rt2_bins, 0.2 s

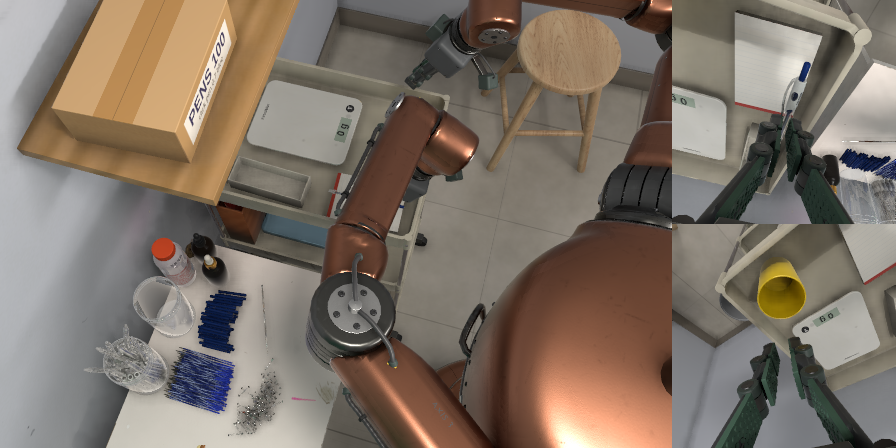R 402 -531 969, 39 -15 -91, 35 94 0, 15. L 437 -307 881, 46 1 -89, -3 100 0, 7. Camera 314 209 1976, 14 -37 -92, -96 -28 -3

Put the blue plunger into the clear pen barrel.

0 128 128 128 128 128 128 227 128 127 101 128 127 127 255
